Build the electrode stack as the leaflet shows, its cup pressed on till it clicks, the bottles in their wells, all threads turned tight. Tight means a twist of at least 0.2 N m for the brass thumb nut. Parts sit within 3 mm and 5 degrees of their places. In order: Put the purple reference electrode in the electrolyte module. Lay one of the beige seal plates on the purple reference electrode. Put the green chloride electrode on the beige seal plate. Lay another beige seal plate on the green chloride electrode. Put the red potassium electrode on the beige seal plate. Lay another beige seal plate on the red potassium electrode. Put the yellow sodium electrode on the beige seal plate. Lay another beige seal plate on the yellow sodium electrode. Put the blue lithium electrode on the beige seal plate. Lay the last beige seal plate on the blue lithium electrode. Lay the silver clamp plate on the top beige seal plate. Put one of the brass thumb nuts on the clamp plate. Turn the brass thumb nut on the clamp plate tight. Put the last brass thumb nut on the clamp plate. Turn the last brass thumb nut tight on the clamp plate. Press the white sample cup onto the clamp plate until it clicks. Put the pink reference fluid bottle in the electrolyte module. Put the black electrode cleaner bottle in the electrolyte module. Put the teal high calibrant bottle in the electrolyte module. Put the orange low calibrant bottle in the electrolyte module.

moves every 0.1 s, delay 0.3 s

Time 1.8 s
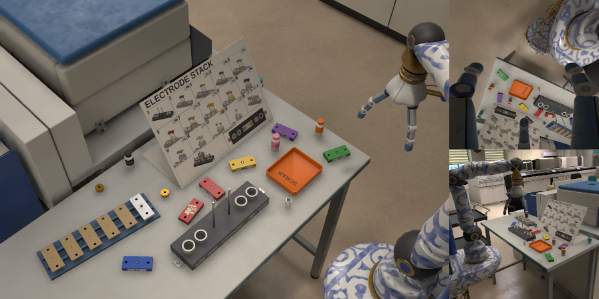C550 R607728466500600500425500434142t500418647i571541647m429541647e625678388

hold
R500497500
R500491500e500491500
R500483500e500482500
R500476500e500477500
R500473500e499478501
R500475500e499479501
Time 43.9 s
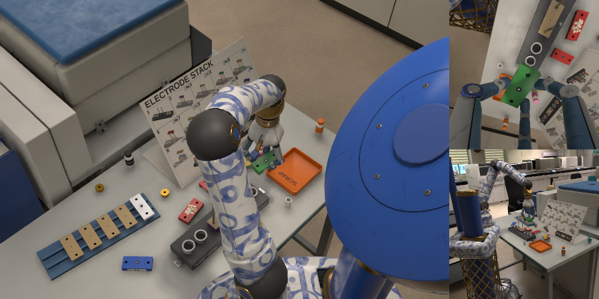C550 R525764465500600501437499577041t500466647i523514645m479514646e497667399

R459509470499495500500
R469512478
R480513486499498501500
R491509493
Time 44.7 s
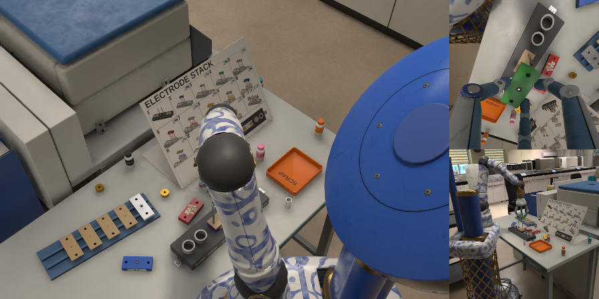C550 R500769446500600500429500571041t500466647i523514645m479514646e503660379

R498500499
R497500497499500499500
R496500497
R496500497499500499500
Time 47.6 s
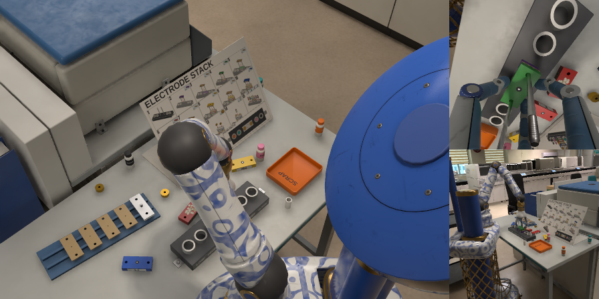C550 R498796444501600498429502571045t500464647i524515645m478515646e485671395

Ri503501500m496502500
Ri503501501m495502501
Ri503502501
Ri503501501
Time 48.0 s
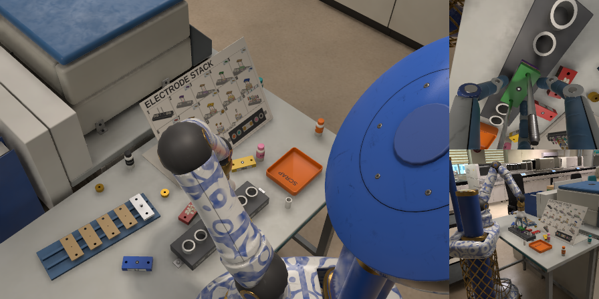C550 R498796444501600498429502571051t500462647i528517646m473516646e485671395

hold
hold
R500486500t500499500i501501500m498501500
R500471500i501501500
R500461500
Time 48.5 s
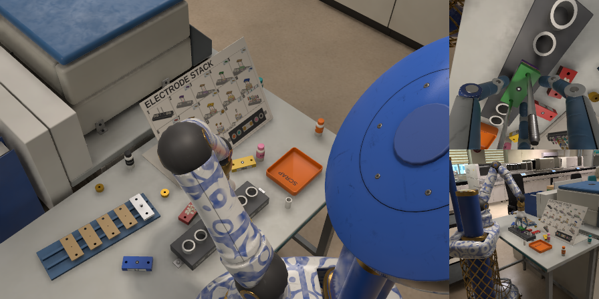C550 R498796444501600498429502571057t500463647i532518647m469518647e485671395

R499457500
R498454500e526485471
R494454499499499499500
R478462495499492499500
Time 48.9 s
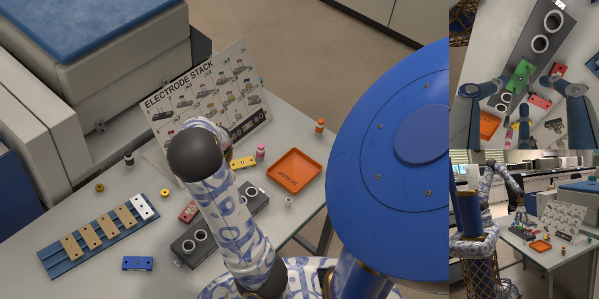C550 R498783444501600498429502571059t500462647i532519647m467519647e490666387

R460472491500484500500
R448484488500480500500
R445493488499479501500
R444501488499479501500
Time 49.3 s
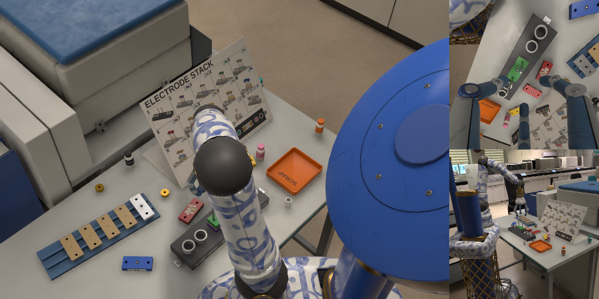C550 R492766443501600498424502565060t500462647i532519647m467519647e501660377

R444506488500478501500
R445510487500478501500e467511495
R446514487500478501500e466513496
R446517488500479502500e466515499
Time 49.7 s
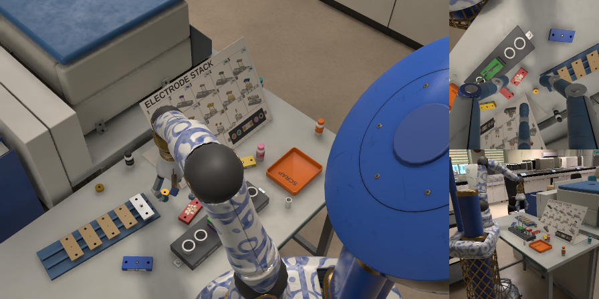C550 R469764438502600499408502540060t500462647i533519647m467519647e498661374

R447519488499479502500
R447521488499478502500
R447521489500478502500
R447521489500479502500
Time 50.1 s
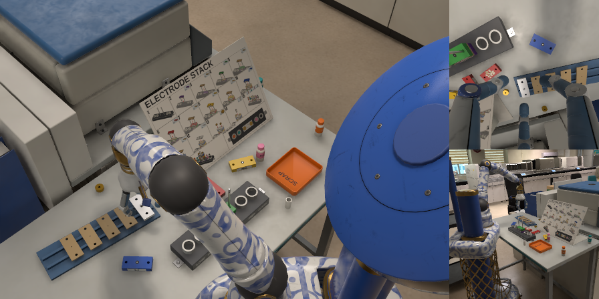C550 R446770432502600499400502509060t500462647i533519647m467519647e484667372

R448521488500479501500
R447521488500478502500e471525501
R447521489501478502500
R448523489501479502500
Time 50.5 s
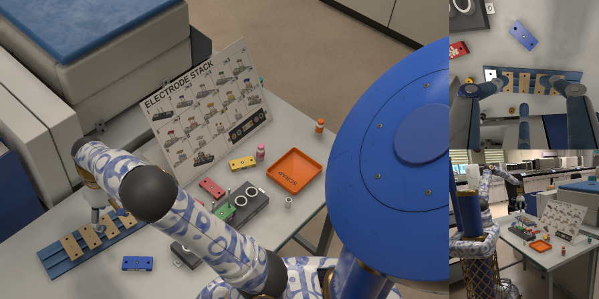C550 R424779427502600499402502478060t500462647i533519647m467519647e470675373

R452524490500480502500
R464523492500486501500
R477520495500493501500
R489512498
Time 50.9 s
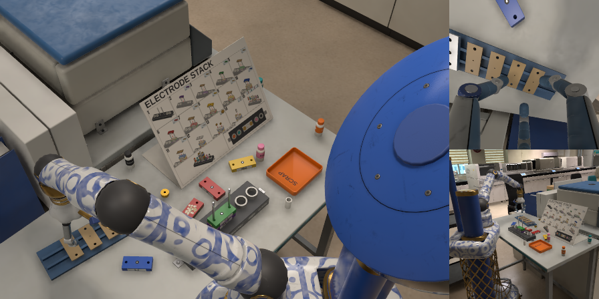C550 R403788422501600500414501450060t500462647i533519647m467519647e458686374

hold
hold
hold
R499512498500499501500
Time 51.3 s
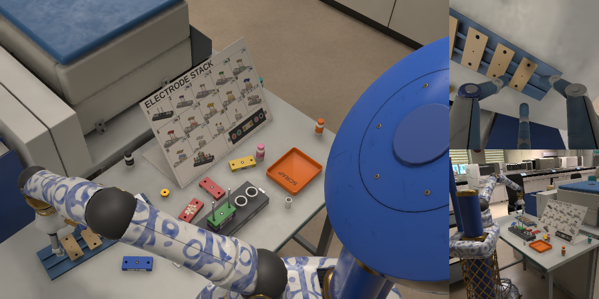C550 R394795420501600500419501442060t500462647i533519647m467519647e451695376

R499523495
R500525496
R500520498
R500515500500500500500
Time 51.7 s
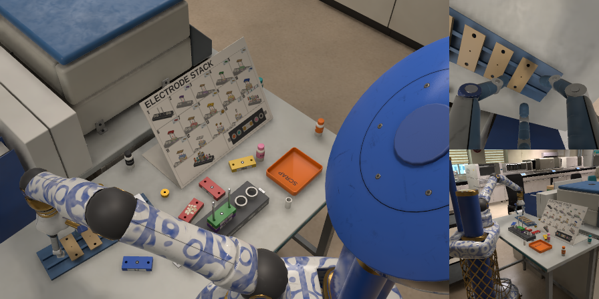C550 R394798420500600500419500441060t500462647i533519647m467519647e451695376

R500511500
R500506500
hold
hold
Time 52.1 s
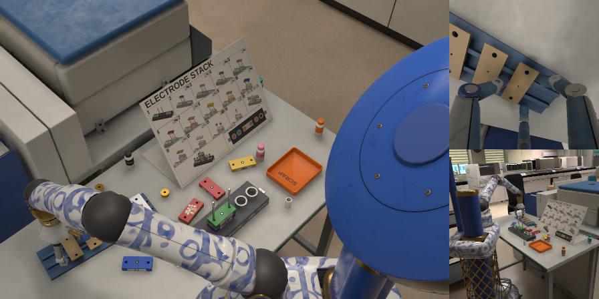C550 R394806419500600500419500441060t500462647i533519647m467519647e449699377

Rt500504500i498498500m503498500
Rt500506500i496497500m504497500
Rt500506500i496497500m504497500
Rt500506499i495498500m504498500
Rt500501499i499500500m505497500
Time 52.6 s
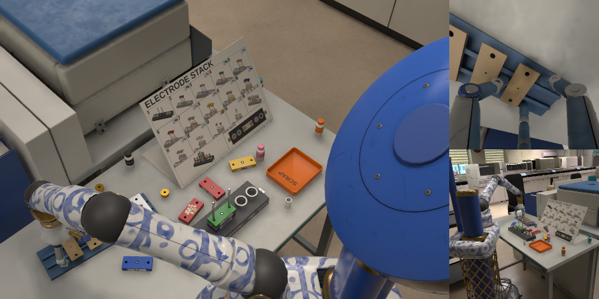C550 R394807419500600500419500441058t500463647i532519647m468519647e448700377

hold
Rt500504499i497497499m502498499
Rt500508498i493495498m503497498
hold
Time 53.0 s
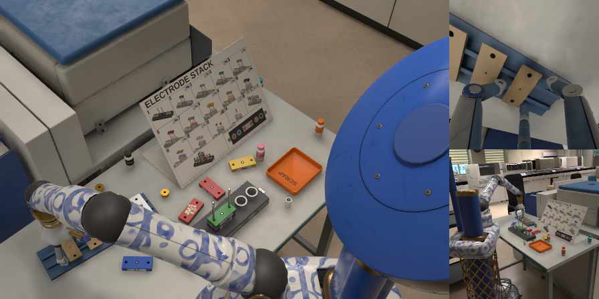C550 R394807419500600500419500441050t500467647i529517647m472516647e448700377

Ri495495498m504497498
Rt500506499
hold
hold
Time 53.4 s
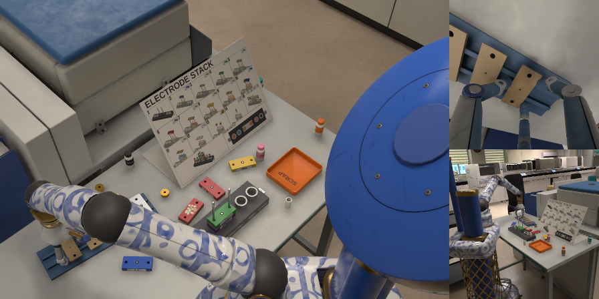C550 R394807419500600500419500441047t500468647i527517647m473516646e448700377

R500497500m502496499
R501494500
R504486501e504492496
R510479502500501500500e508486495
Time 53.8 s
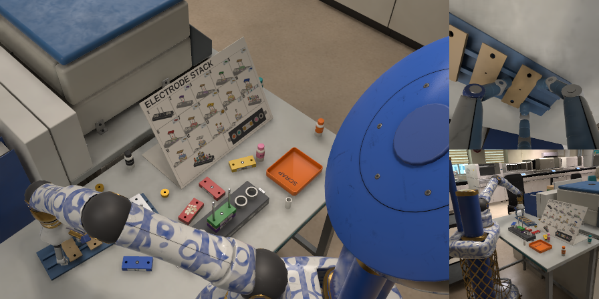C550 R394807419500600500419500441047t500468647i527516646m474516646e448700377

R523474506500507500500t500506498i497495499e515476495
R538473510500515500500e521470495
R546474512500519500500
R548476511500519499500
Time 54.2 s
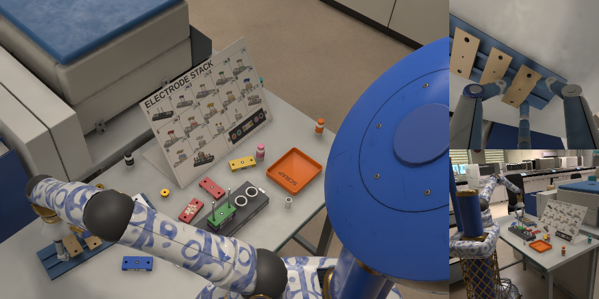C550 R397800419500600500418500442046t500468647i526516646m474516646e450697376

R548477512500519499500
R549478512500520499500
R549477512499520499500
R548476512499520499500i498495499m501496500
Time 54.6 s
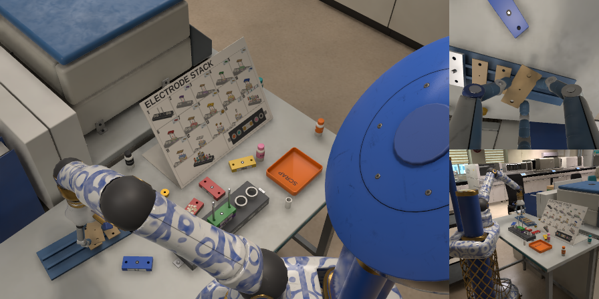C550 R415790424499600500406499465047t500468647i527516646m474516646e460684374

R547475512500519499500e526482496
R547475512500519498500
R547475512500520498500
R547475513500520499500
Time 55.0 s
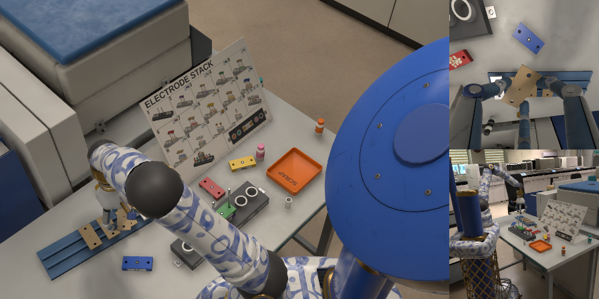C550 R436780430499600500400499493047t500468647i527516646m473516646e473673374

R548476513500519499500
R549479513500519499500
R550484513500520499500
R551489513500520499500e525492502
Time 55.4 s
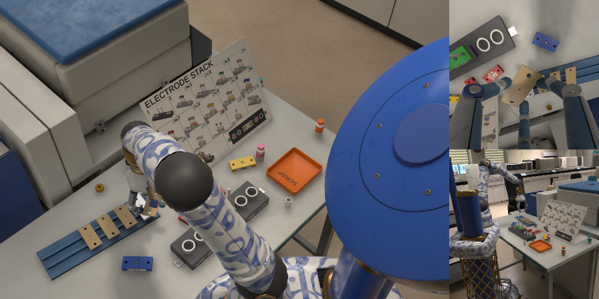C550 R455770435499600500402499521047t500468647i527516646m473516647e486666373

R552495513500520498500e519495503
R552501513500519498500e514497505
R551508513500519499500e504500507
R548513512500518499500
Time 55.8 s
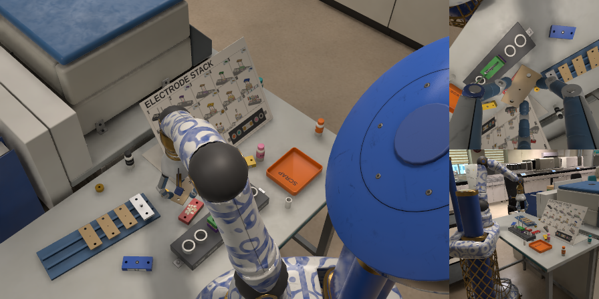C550 R476764440499600500412499547047t500468647i527516646m473516647e500661374

R535517508500513499500
R521517505500506499500
R510511503
hold
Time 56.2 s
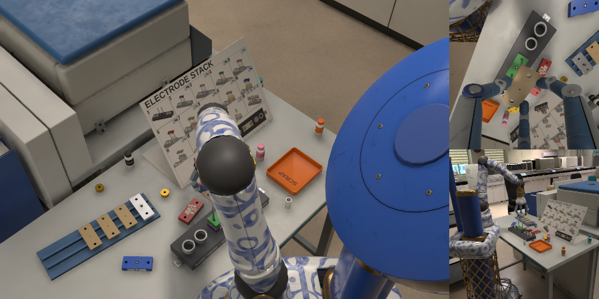C550 R496768445499600500427499568047t500468647i527516646m473516647e503660377

hold
hold
R499500499
R497500498
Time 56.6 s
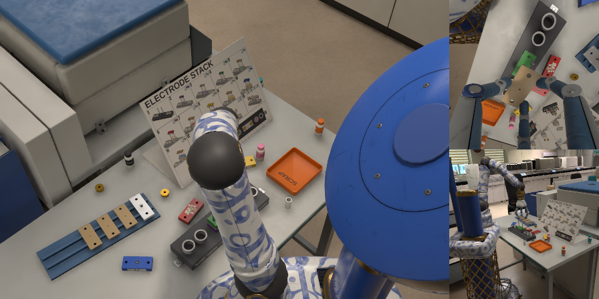C550 R500772446500600500429500570047t500468647i527516646m473516647e499662380

R496499496
R497500496
R497500496
R496501496
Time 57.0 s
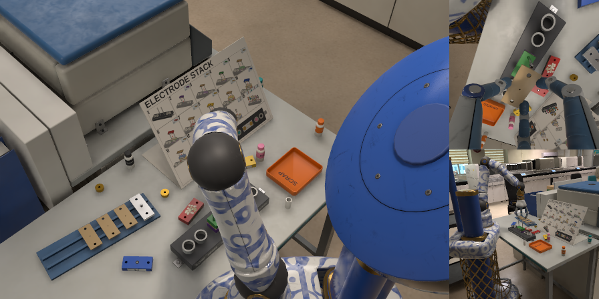C550 R499772446500600500429500570047t500468647i527516646m473516647e499661380

R497502497499499499500
R498502498
R499502500500500500500
R500502500
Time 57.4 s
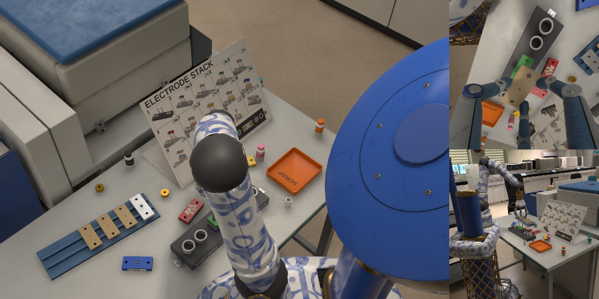C550 R498772444500600500429500570047t500468647i527516646m473516647e500661379

R500502500
R500502500
hold
hold
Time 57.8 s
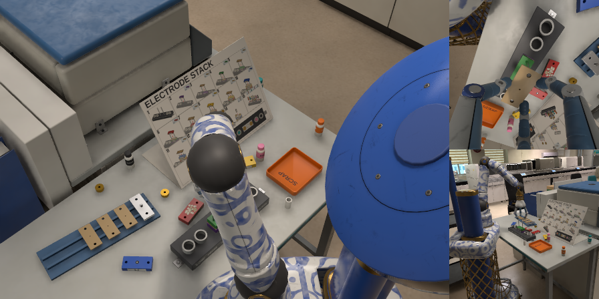C550 R498773444500600499429501570047t500468647i527516646m473516647e499661379

R500500500
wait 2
R500502501493500500500
R500506503487500500500
R500512503490500500500
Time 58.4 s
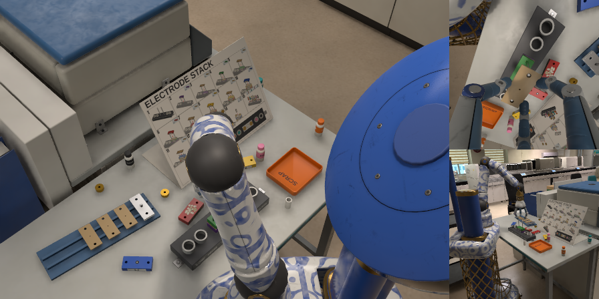C550 R498773444500600499429501570047t500468647i527516646m473516647e498661379

R500518501
R501524498503500500500
R500529498506500500500
R500530498508500500500
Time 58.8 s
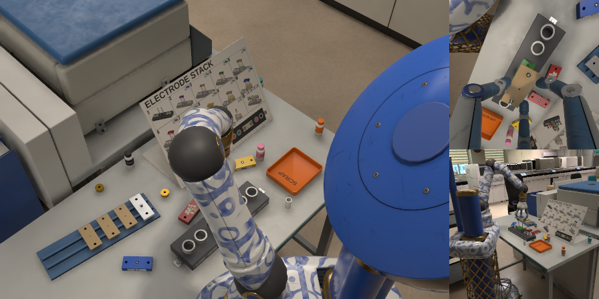C550 R498777444501599487429509569047t500467647i527515646m473515646e490666387

R501528498508500500500
R500521499506500500500
R500514499t500506498i499497499m501497499
Rt500502500i500499500m500499500
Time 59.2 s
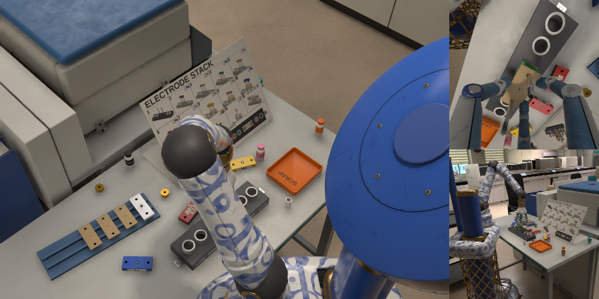C550 R498789444501600495429504570047t500467647i527515646m473515647e487668391

Rt500499500i501500500m499500500
Rt500498500i501500500m499500500
R500500500t500498500i502500500m498501500
Rt500498500i503501500m497501500
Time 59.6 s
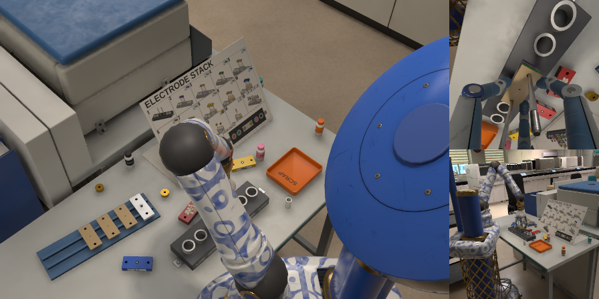C550 R498794444501600499429501570048t500467647i527516646m473516647e486670393

Rt500497500i504502500m496502500
hold
hold
hold
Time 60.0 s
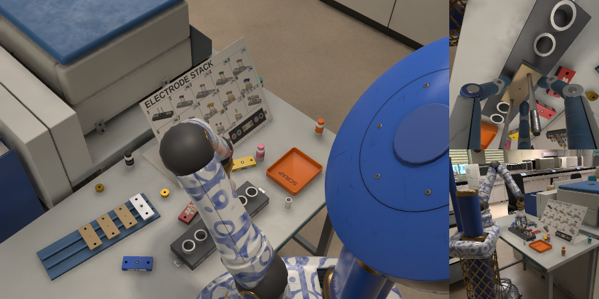C550 R498794444501600499429501570053t500464647i529517646m471517647e486670393

hold
Rt500501500
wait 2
R500488500t500497499i503502500m497502500e503495489
R500474500e509490480
R499464500t500497500e516486474
R499459501500500500500e522484473
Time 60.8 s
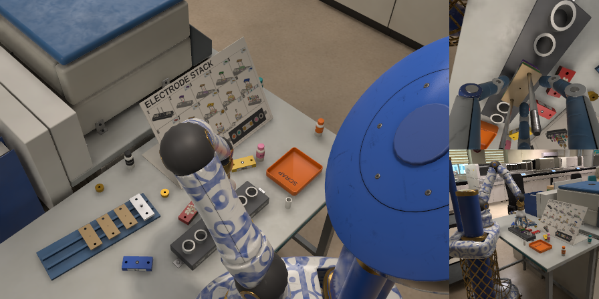C550 R498794444501600499429501570058t500463647i532519646m468518647e486670393

R500456501i501500500e527485473
R500457503500498500500e529487478
R497464513500487500500
R494472525500475500500
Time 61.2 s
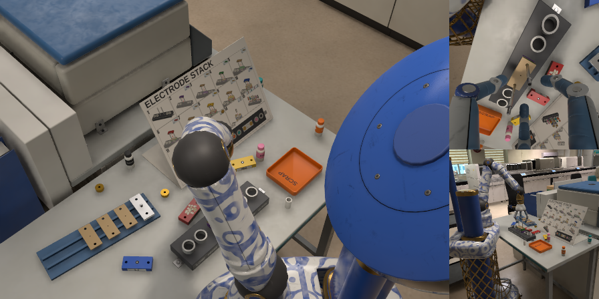C550 R498778444500600499429500570064t500459647i534520646m466520647e492664383

R492485533499468499500
R491497535500465500500
R491510535500464500500
R492518532501464501500
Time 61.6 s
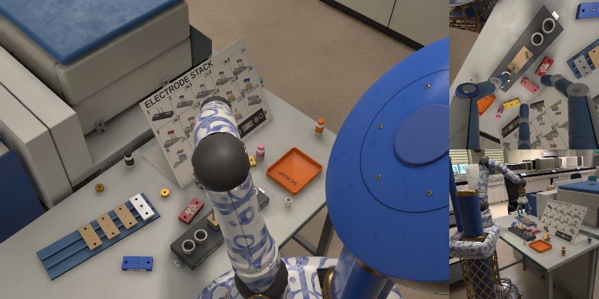C550 R496764451500600500414500551064t500459647i535520646m465520647e501661379

R492525528501464501500
R494529523501464501500
R495533517501464501500e491515526
R497535512501464501500
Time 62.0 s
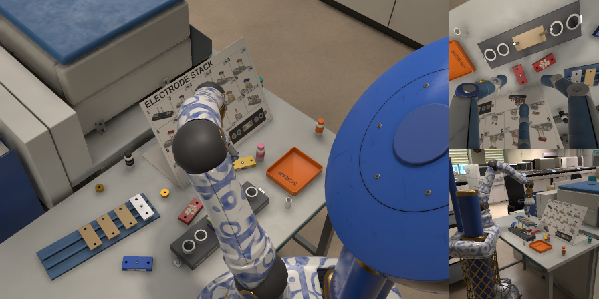C550 R492770464500600499400500502064t500459647i535520646m465520647e492667392

R498537508501465500500
R499536505501467500500
R499531502501478501500
R499523500501490501500
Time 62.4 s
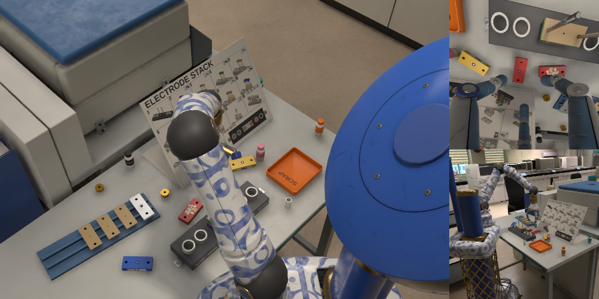C550 R490784471500600499413500451064t500459647i535520646m465520647e488673404

R500512499501497500500
R500504499501499500500
R500500500
hold
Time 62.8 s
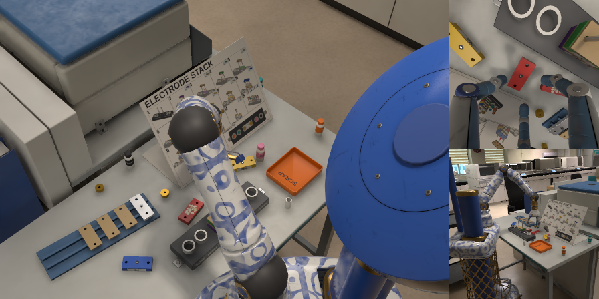C550 R490796472500600499429499430064t500459647i535520646m465520647e488678412

R500501500
R499509500
R499518499
R499524500
